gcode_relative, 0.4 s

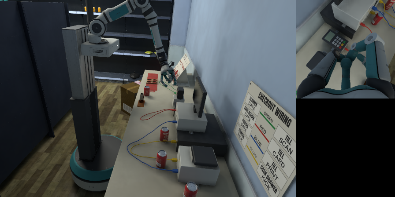R 625 -64 237, 40 -58 -71, -81 13 -56, 38, tips 0 15 122, 19 -10 106, 26 34 147, 14 -18 88, -41 -13 146. Base. Camera 525 -1336 760, -5 88 -46, 100 8 5

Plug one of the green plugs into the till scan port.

G91 G1 X-0.2 Y0.1 Z0.1 A0.0 B0.0 C0.0 S38.6
M100 (base) -4.9 94.5 0.0
